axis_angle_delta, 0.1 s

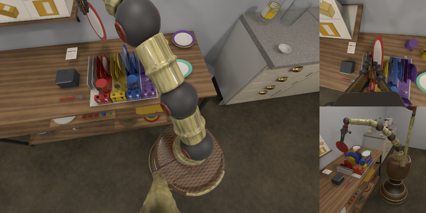R 833 193 426, 33 8 -94, -12 -98 -12, 3. Base. Camera 35 168 833, 36 -18 -92, -43 -90 1

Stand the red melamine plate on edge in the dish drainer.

position: -1.5 4.7 -2.4; rotation: 0.93 0.05 -0.36 7.9; gripper: 0.0
base: 0.0 0.0 0.0
